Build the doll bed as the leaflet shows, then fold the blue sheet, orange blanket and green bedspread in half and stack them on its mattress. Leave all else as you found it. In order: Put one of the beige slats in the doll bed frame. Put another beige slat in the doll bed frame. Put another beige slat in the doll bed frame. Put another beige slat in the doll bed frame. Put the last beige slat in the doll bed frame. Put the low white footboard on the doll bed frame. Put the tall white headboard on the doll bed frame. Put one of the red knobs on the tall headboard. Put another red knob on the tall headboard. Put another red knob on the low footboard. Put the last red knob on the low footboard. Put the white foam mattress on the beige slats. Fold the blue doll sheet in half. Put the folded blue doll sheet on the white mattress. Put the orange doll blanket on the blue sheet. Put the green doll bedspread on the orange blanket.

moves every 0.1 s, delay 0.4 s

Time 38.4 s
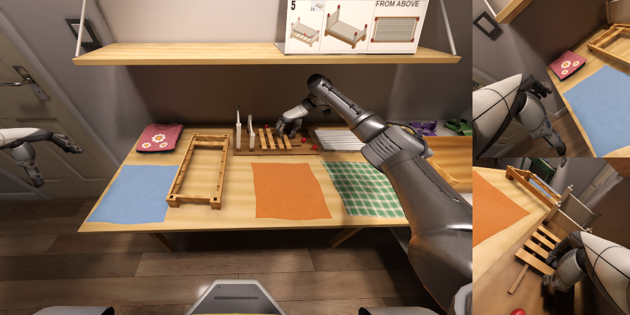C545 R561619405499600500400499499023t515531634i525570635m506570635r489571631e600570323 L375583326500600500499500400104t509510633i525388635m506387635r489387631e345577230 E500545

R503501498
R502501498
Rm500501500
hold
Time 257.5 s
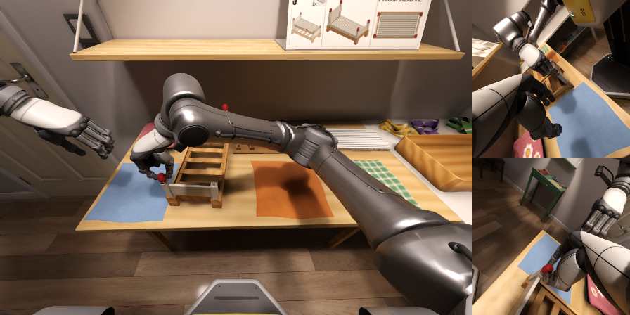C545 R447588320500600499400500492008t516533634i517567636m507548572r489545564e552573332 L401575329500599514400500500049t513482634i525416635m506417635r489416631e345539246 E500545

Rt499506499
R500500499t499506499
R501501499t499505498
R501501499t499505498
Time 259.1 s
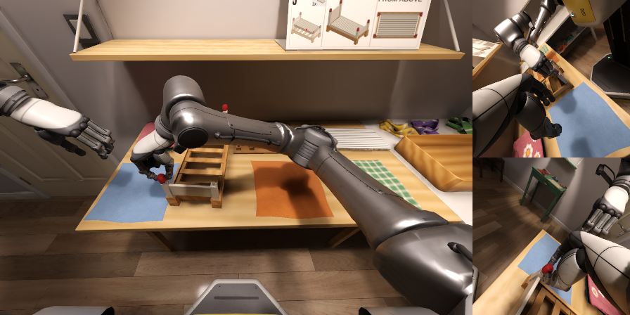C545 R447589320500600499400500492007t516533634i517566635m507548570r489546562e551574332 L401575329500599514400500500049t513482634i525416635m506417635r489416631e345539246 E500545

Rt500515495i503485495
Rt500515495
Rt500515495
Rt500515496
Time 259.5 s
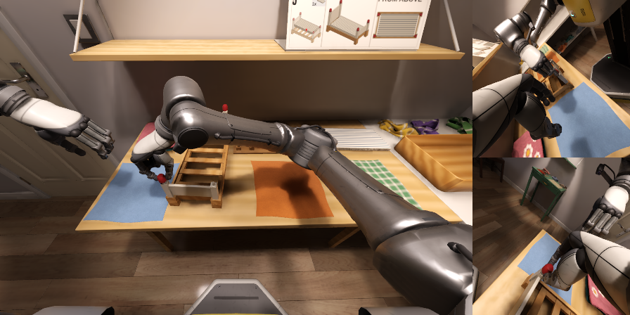C545 R447589320500600499400500492007t516534634i517565635m507548568r489546561e551574332 L401575330500599514400500500049t513482634i525416635m506417635r489416631e345539246 E500545

Rt500511497i501488496
R501500499t500504499i500496499
R501499499t500500499i500501500
Rt500499500
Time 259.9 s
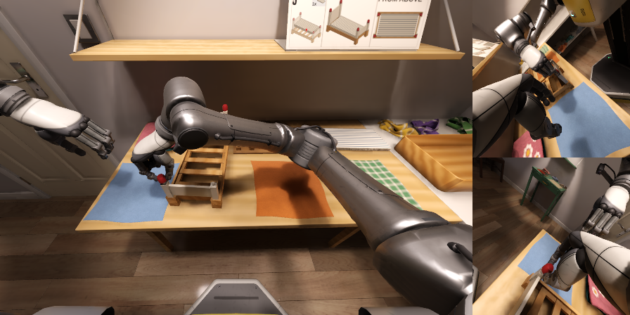C545 R447589320500600499400500492006t516535634i518566635m507548568r489546560e552574332 L401575330500599514400500500049t513482634i525416635m506417635r489416631e345539246 E500545

R501499499i500501500
hold
Rt500498500i500503500
Rt499494500i500506500m500499503r500499503
Rt499494500m500498507r500498506
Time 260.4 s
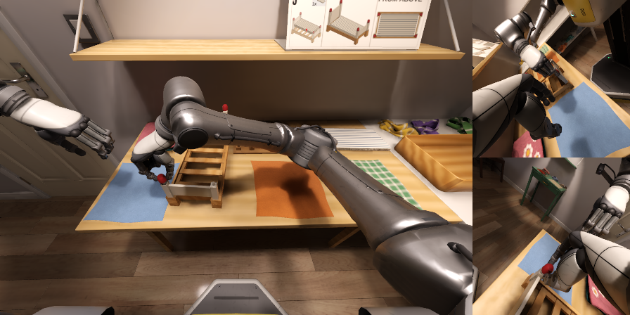C545 R447589320500600499400500492010t516532634i517568636m507548568r489546560e552574332 L401575329500599514400500500049t513482634i525416635m506417635r489416631e345539246 E500545

Rt499497500i499504500m499499509r500498508
R501498499r500498507
R501494498m499501506r500499505
R501490498m500500502
R501487498m500500503
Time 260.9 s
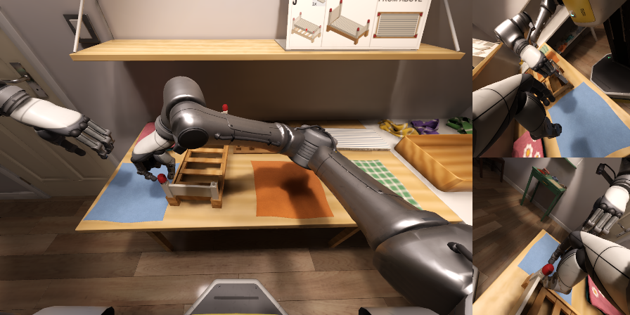C545 R447589320500600499400500492017t515527634i517574636m507546574r489544566e552574332 L401575329500599514400500500049t513482634i525416635m506417635r489416631e345539246 E500545

R501487499t500501500i500498500r500500501
R501489499t500503499i500496499
R501492498t501512498i501488497m500501498r500500498
R501495499t500501500i499498500m500501500r500500501
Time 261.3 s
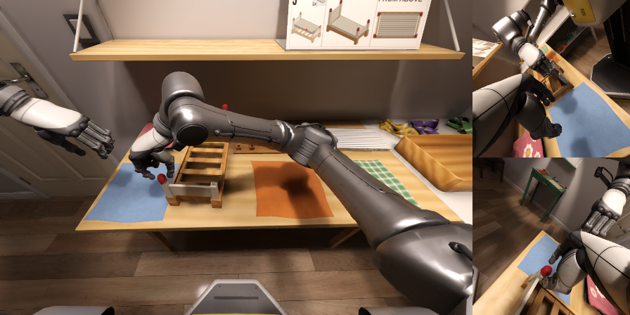C545 R447586319500600500400500491017t515527634i517575636m507546579r489543571e551572333 L401575329500599514400500500049t513482634i525416635m506417635r489416631e345539246 E500545

R501498499t500507499i501493499m500500499r500500499
Rt499495501i499505501m500500502r500500501
Rt500497501i500501501
Rt500500501i500500501
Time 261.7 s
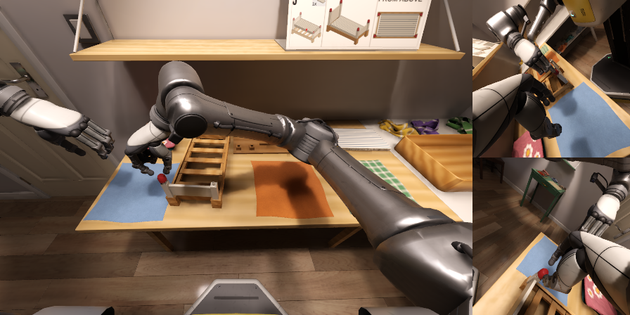C545 R447582319500600499400500492006t516534633i517567634m507547578r489543570e550569333 L401575329500599514400500500049t513482634i525416635m506417635r489416631e345539246 E500545

Rt501503501i500497501
Rt501504500i500495500
Ri500497499
Rt501512497i502488496m500500498r500500498
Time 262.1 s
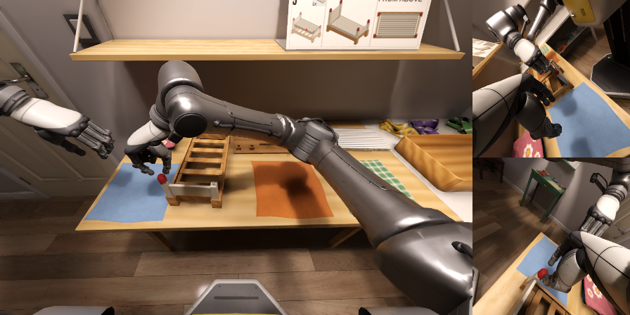C545 R447582319500600499400500492011t515531634i517570636m507547580r489543571e550569333 L401575329500599514400500500049t513482634i525416635m506417635r489416631e345539246 E500545

Rt500502500i500498500m499500500r500500501
Rt500502501i499499501m500500501r500500501
Rt500499501i499502502m500500501
Rt500502501i500497501
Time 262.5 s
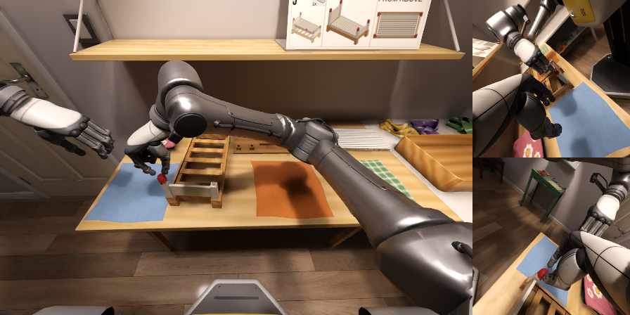C545 R447582319500600499400500492002t516537634i517563634m507547580r489543571e550569333 L401575329500599514400500500049t513482634i525416635m506417635r489416631e345539246 E500545

Rt501505500i501495500
Ri501494500
Rt501505500
Rt501505498i501494498r500500499
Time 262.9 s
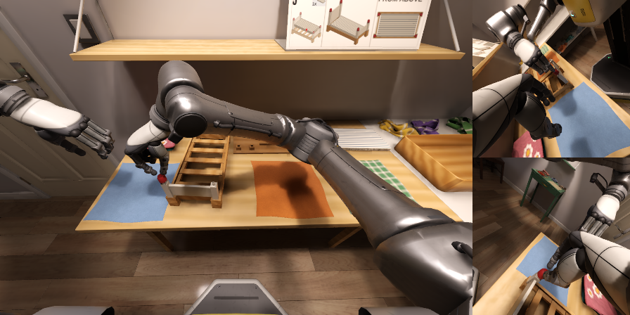C545 R447582319500600499400500492000t517539634i517561636m507547580r489543572e550569333 L401575329500599514400500500049t513482634i525416635m506417635r489416631e345539246 E500545

Rt501515495i502485494m500500497r500500497
Rt502517494i503482493
Rt500507498i501492498m500500496r500500497
Rt501503499i501496499m500500497r500500497
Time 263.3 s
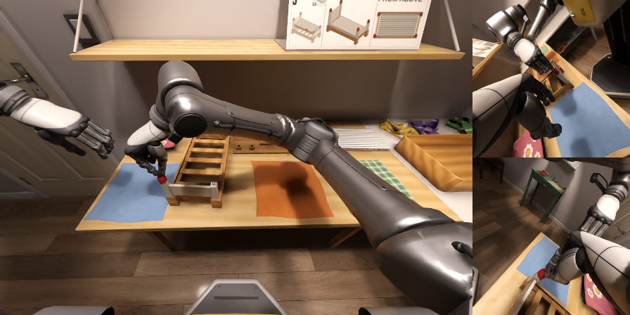C545 R447582319500600499400500492000t517543635i518557636m507547580r489543571e550569333 L401575329500599514400500500049t513482634i525416635m506417635r489416631e345539246 E500545

R501500499m500500497r500500497
R501501499m500500497r500501497
R501501499
R501501499t501504498r500501499
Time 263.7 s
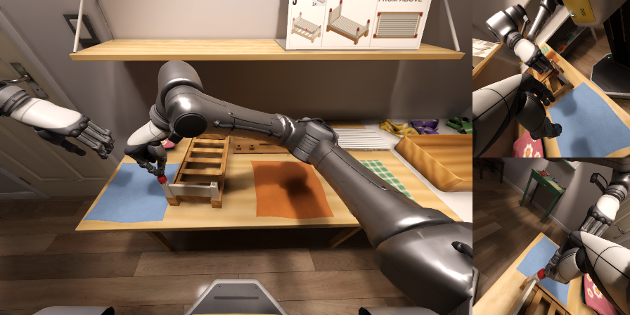C545 R447582319500600499400500492000t517544634i518556636m507547576r489543568e550569333 L401575329500599514400500500049t513482634i525416635m506417635r489416631e345539246 E500545

R501502499i501496498
Ri501496499
R501501499t501504499
R501501499i500497499
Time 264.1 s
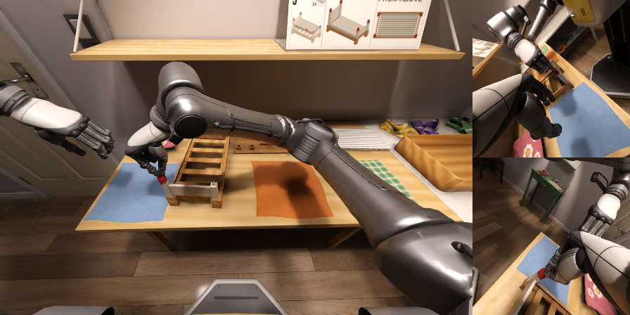C545 R447583319500600499400500492000t517543634i518556636m507547573r489544565e551570333 L401575329500599514400500500049t513482634i525416635m506417635r489416631e345539246 E500545

R501502499r500500501
R501502499t503513495i502487495m500500501
R501503499t503516495m500501500
Rt504519493i502485493m500500499r500500499
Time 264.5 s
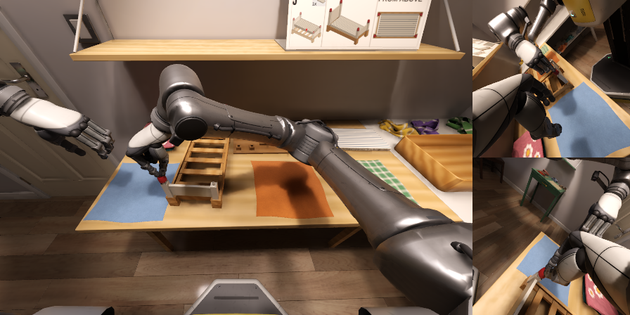C545 R447584319500600499400500492000t517543634i519556636m507547573r489545565e551571333 L401575329500599514400500500049t513482634i525416635m506417635r489416631e345539246 E500545

R501503499t505526490i503479490m500501497r500501498
R501504499t504521493i501484493
Rt503515496i500490496m500500499
Rt501510498i501493498m500499502r500500501
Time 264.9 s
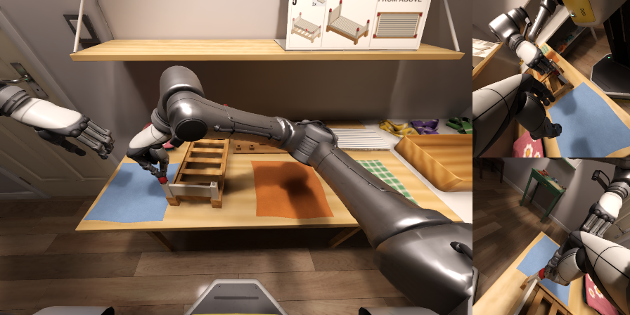C545 R447585319500600500400500492000t517542634i521552635m507548573r489545565e551571333 L401575330500599514400500500049t513482634i525416635m506417635r489416631e345539246 E500545

Rt501510497m500499503r500499502
Rt501509497m500500503
Rt500503499i499500500m500500504r500499503
R501503499m500500504r500499504
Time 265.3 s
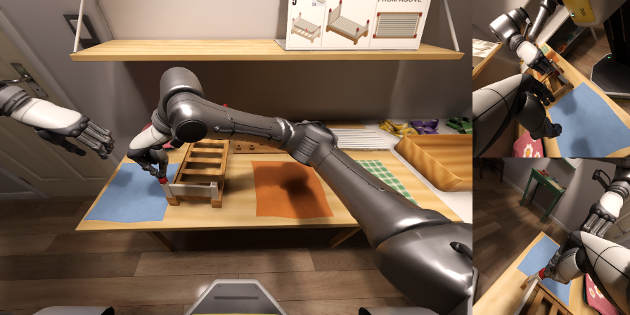C545 R447585319500600500400500492000t517544635i520555636m507548571r489545564e551571333 L401575330500599514400500500049t513482634i525416635m506417635r489416631e345539247 E500545

R501504499t501504499i500499500m500500504r500499504
R501505499t502514496i502488496m500500501r500500501
R501506499t502515495i503485494m500500498r500500498
Rt501510497i501489496
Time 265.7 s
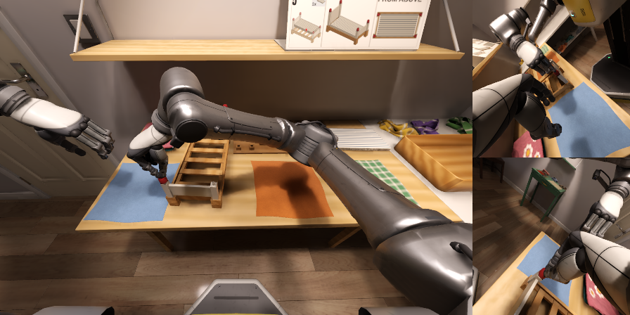C545 R447585319500600500400500492000t517543635i518556636m507547576r489544567e551571333 L401575330500599514400500500049t513482634i525416635m506417635r489416631e345539247 E500545

R500506500t501510497
Rt500503499i498501500
R501506499t502512497i502491497m500500501r500500501
R501507499t501503499i500501500m500500502
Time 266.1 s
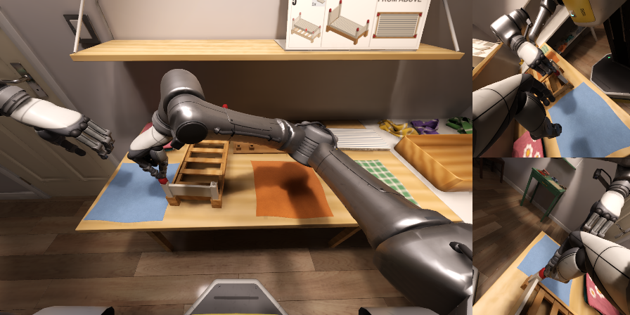C545 R447586319500600500400500492000t517543635i520554635m507547576r489544567e551572333 L401575330500599514400500500049t513482634i525416635m506417635r489416631e345539247 E500545

R501508499t501512497i501491497r500500502
R501509499t501512497r500500501
R501509499t501512497m500500499r500501500
hold
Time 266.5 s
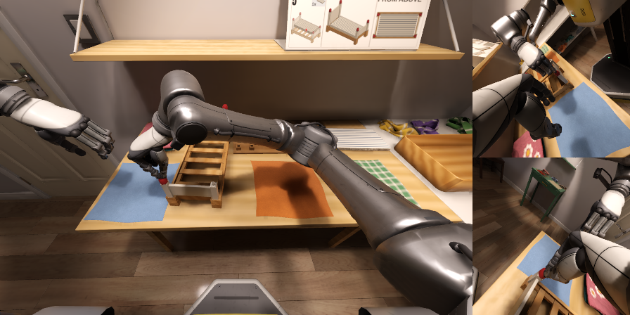C545 R446586320500600500400500492000t517543635i518555635m507547577r489544568e551572333 L401575330500599514400500500049t513482634i525416635m506417635r489416631e345539247 E500545

Rr500500499
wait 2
R501511499
hold
R501512499
R501513499t501511497
R501514499t501511497
Rt501511497
R501515499t501511496
Rt501511496
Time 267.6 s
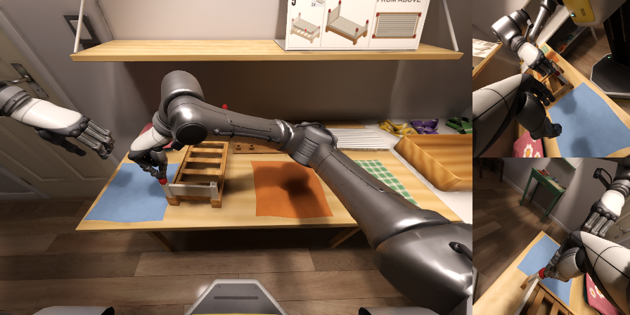C545 R446586320499600500400499492000t517544636i518555636m507547576r489544568e551572333 L401575330500599515400500500049t513482634i525416635m506417635r489416631e344539247 E500545

Rt501511496
Rt501511497
Rt501511497
Rt501511497
R501514499
R501513499
R501510499
R501506499
R501502499
R502498499t500503499i500499500
R504494500m500500501r500500501
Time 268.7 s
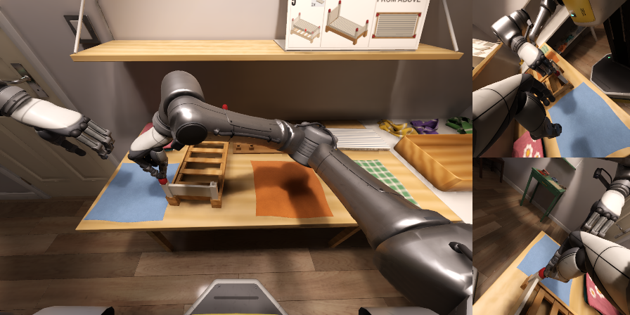C545 R446586320500600500400500492000t517544635i518555636m507547576r489544568e551572333 L401575330500599514400500500049t513482634i525416635m506417635r489416631e345539247 E500545

R510491502500502500500t500502499i500501500
R517489505500503500500i500499500m500500503r500500503
R526490509500504500500t500499499i500504500m500500503r500500503
R532492511500506500500t501502499i500501500e527501500
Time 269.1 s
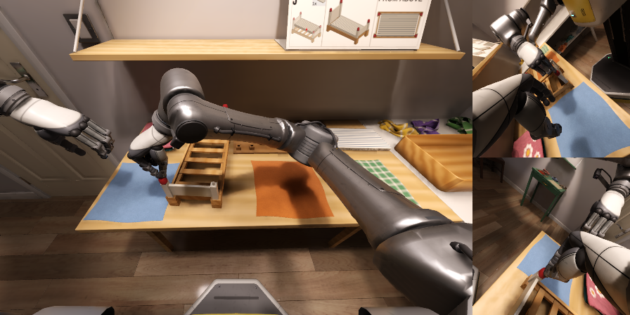C545 R447585319500600499400500492000t517543635i518556636m507547576r489544568e551571333 L401575330500599514400500500049t513482634i525416635m506417635r489416631e345539246 E500545

R535492513500506500500t500499499i500503499e530501499
R536493513500506499500i500501500e531501498
R537494514500507499500t499496500i499504500
R537496515500508499500t500498500i500502500
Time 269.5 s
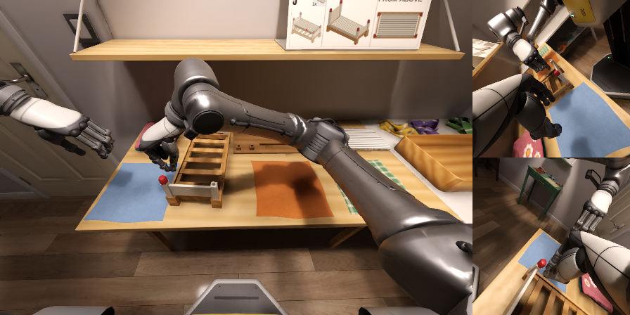C545 R457581323500600500400500498000t517543635i518558636m507547580r489544571e561570333 L401575329500599514400500500049t513482634i525416635m506417635r489416631e345539246 E500545

R538499517500510499500t499495500i499505500
R539502518500511500500t500499500i500502500
R540505520500512500500t499496500i499505500
R540506520500512500500t500498500i500502500
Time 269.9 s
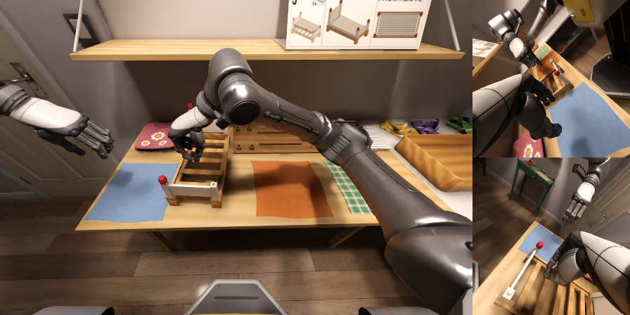C545 R473578330500600500400500509000t517540634i517561636m507547580r489544571e575570331 L401575329500599514400500500049t513482634i525416635m506417635r489416631e345539246 E500545

R539507520500512499500t499495500i499505500
R539506520500512499500t500498500i500502500
R540506521500513499500t499496500i499504500
R540507520500513500500t500499500i500502500
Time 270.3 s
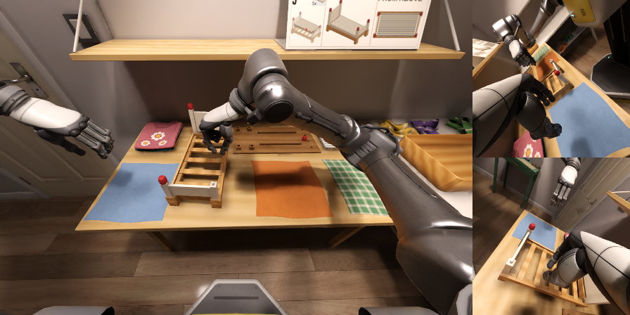C545 R490580339500600499404500527003t516537634i517564635m507547580r489544571e592573326 L401575329500599514400500500049t513482634i525416635m506417635r489416631e345539246 E500545

R539507520500512500500t499496500i499505500e526508482
R539507520500512499500t500499500i500502500
R540506520501513499500t499496500i499505500
R540506520501513500500t500499500i500501500
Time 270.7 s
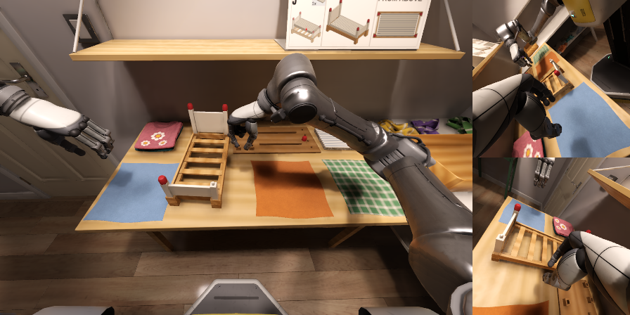C545 R508583348500600499411500545008t516533634i517567635m507547580r489544571e606574318 L401575330500599514400500500049t513482634i525416635m506417635r489416631e345539246 E500545

R540506520500513500500t499495500i499505500
R539507521500513499500t500498500i500501500
R538507521500512499500t499495500i500505500
R537508521501512500500t500499500i500501500
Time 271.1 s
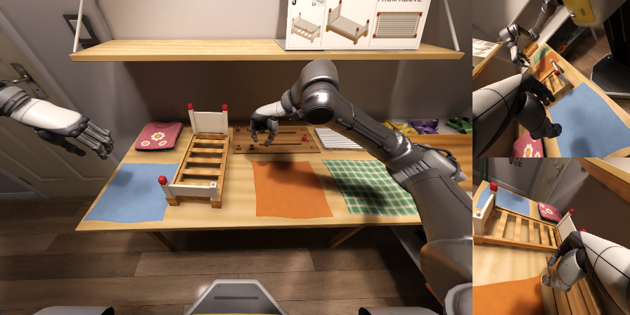C545 R525587357499600499421500561013t515530634i516571635m507547580r489544571e617577310 L401575330500599514400500500049t513482634i525416635m506417635r489416631e344539246 E500545

R535509522501512500500t500496500i500504500
R532511522500511499500t500496500i500504500
R529511523500510499500
R529512523501510500500t500499500i500501500
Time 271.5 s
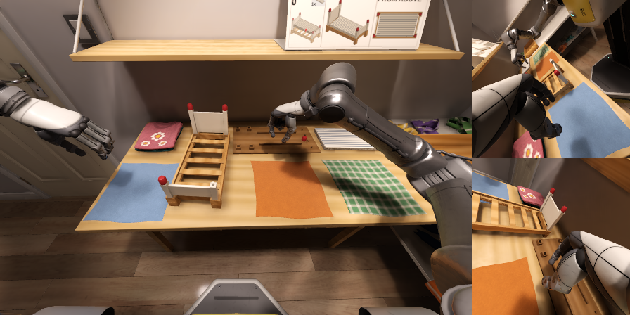C545 R542590367499600499434500575018t515526634i517575635m507547580r489544571e625577303 L401575330500599514400500500049t513482634i525416635m506417635r489416631e344539246 E500545

R529513523501511500500t500499500i500501500
R529513523501511500500
R528512523501510499500
R528512523501510499500t500499500
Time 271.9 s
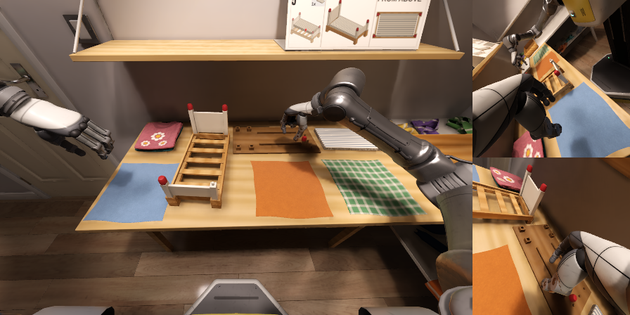C545 R555595377499600499447501585024t514523634i517578635m507547580r489544571e627578299 L401575330500599514400500500049t513482634i525416635m506417635r489416631e344539246 E500545

R527512524501510500500
R527513523500510500500
R526513522500510500500
R523512520501509499500
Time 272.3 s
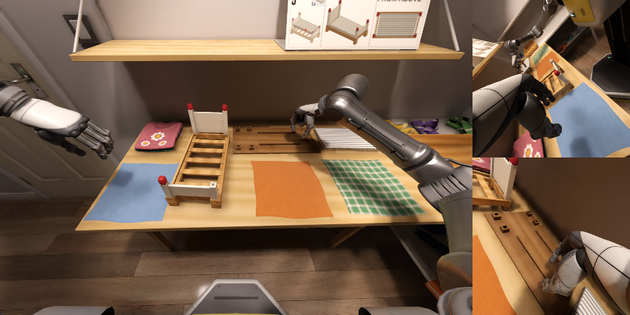C545 R568601388500600499461501592024t514523634i517579635m507547580r489544571e628580298 L401575330500599514400500500049t513482634i525416635m506417635r489416631e344539246 E500545

R517513515501506499500
R510514509501504500500
R505514505
R502514502
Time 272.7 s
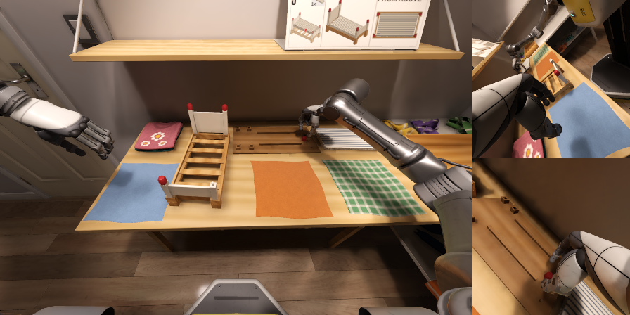C545 R579607398499600499475501597025t514522634i517579635m507547580r489544571e626582299 L401575329500599514400500500049t513482634i525416635m506417635r489416631e344539246 E500545

R501514501
R500513500
R500510500
R500506500
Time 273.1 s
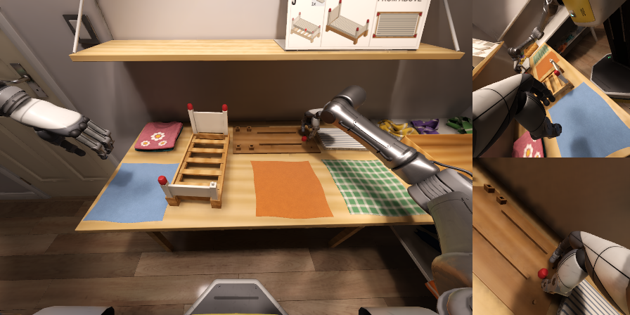C545 R582614401499600499479501598025t514522634i517579635m507547580r489544571e625585299 L401575329500599514400500500049t513482634i525416635m506417635r489416631e344539246 E500545

R500503499
hold
hold
hold
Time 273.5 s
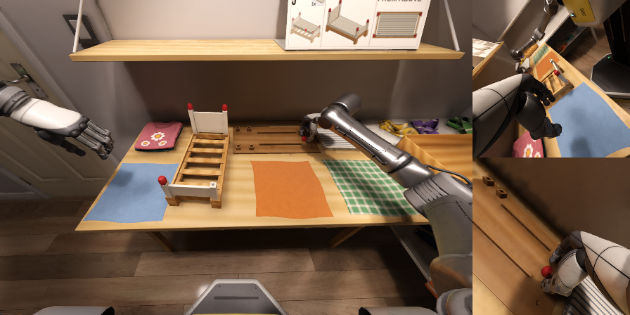C545 R582619401499600499479501598025t514522634i517579635m507547580r489544571e624587298 L401575329500599514400500500049t513482634i525416635m506417635r489416631e344539246 E500545

Rt501504500i500497500
R501499498t500503500i500498500
R501500498t500507499i500494499m500500498r500500498
R500500498t500502500i499498500m500500501r500499500
Rt501504500i500496500m500500501
Rr500500501
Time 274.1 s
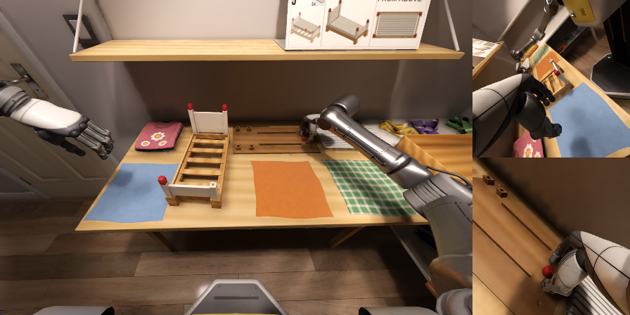C545 R582619401499600499479501598021t514525634i517577635m507547580r489544571e624587298 L401575329500599514400500500049t513482634i525416635m506417635r489416631e344539246 E500545

hold
Rt500507499i500493499m500500498r500501498
Rt500501500i499499500m500501500r500500501
Rt500503499i500497499m500500499r500499500
